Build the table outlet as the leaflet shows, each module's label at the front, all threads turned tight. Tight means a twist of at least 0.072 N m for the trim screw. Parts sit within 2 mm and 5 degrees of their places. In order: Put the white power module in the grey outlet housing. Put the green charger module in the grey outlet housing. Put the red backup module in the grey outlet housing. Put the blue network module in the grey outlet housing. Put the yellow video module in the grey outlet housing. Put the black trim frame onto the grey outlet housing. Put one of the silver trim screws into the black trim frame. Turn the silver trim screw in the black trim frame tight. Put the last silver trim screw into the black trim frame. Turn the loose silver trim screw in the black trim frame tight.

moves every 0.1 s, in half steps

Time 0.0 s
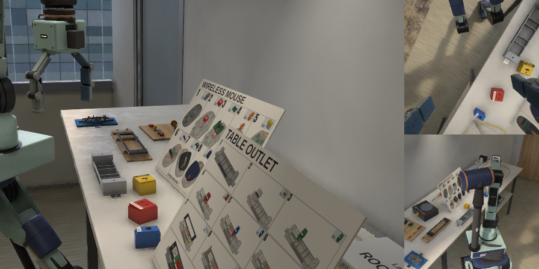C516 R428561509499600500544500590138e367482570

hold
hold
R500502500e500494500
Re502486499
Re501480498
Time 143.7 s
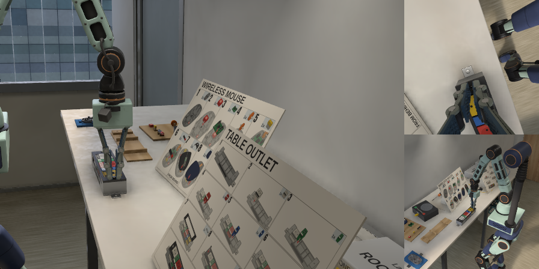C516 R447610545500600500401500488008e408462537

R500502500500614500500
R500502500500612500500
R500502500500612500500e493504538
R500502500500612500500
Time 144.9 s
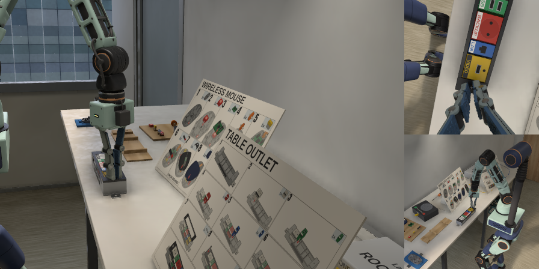C516 R447611545500600500574500567009e403466558

R500502500501612498500
R500502500501612498500
R499502502500612500500e489522551
R501502502500612500500
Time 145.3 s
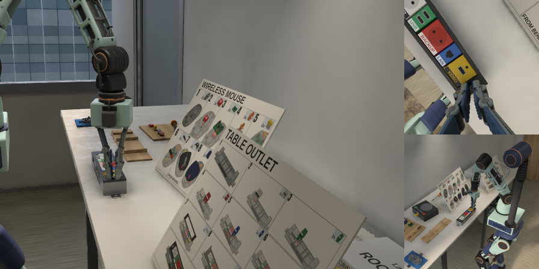C516 R447611545500600500599500489008e400470567

R501502502501612498500
R503502503501612498500
R504502501502608499500e489532549
R504502501501586498500
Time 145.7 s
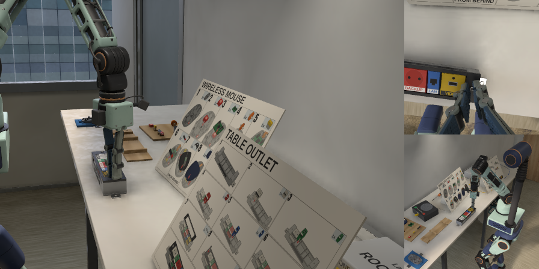C516 R447611546500600500561501421008e398476578

R502502501501560498500
R502502501500532500500
hold
hold
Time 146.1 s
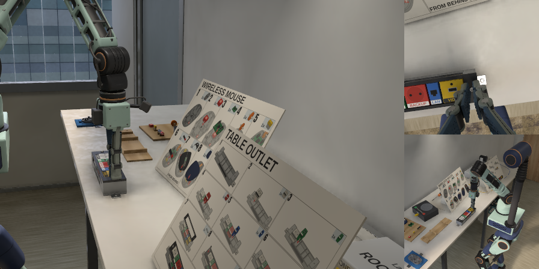C516 R447611545500600500544500410008e397478581

hold
R500502500500498500510
hold
hold
R499502502
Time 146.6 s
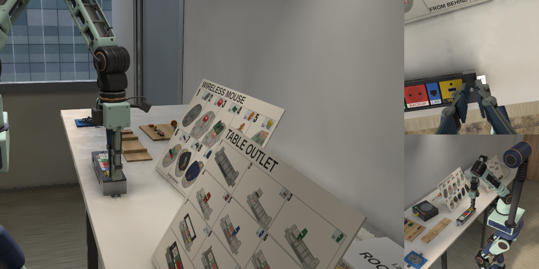C516 R447611545500600500544500410017e397478581

R499490502
R499468502
R494444505501500498540
R484430512501500498540
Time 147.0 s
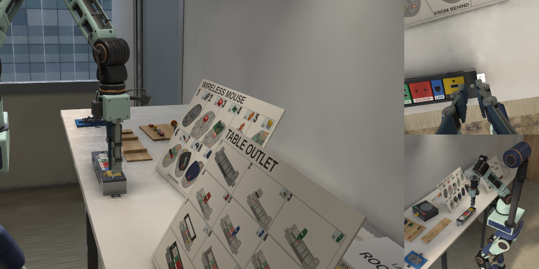C516 R447604546500600500544500410018e391475579

R471428520500500500540
R457430531501500502540
R455440532501498502532
R463456526
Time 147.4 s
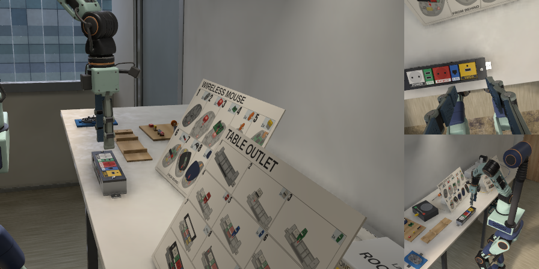C516 R441591550501600501544500410059e371469575

R478474516499500502500
R489490507
R498498501
hold
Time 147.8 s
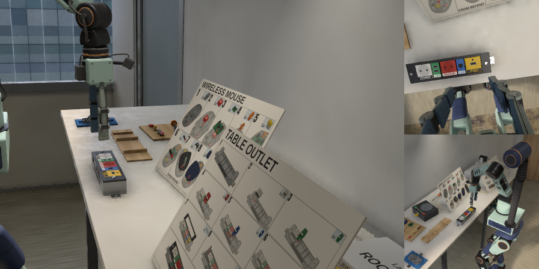C516 R436586553500600500544500410070e365469576

hold
hold
hold
hold
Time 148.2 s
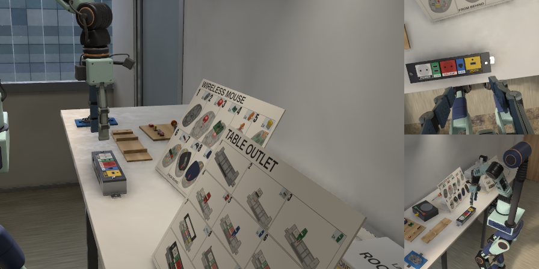C516 R436586553500600500544500410070e365469576

hold
hold
hold
hold
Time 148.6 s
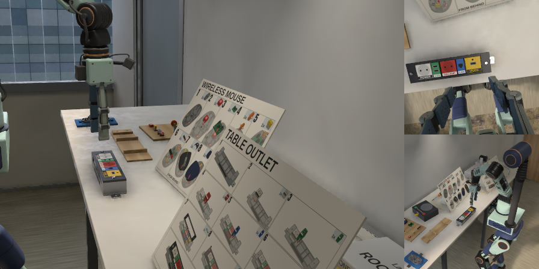C516 R436586553500600500544500410070e365469576

done
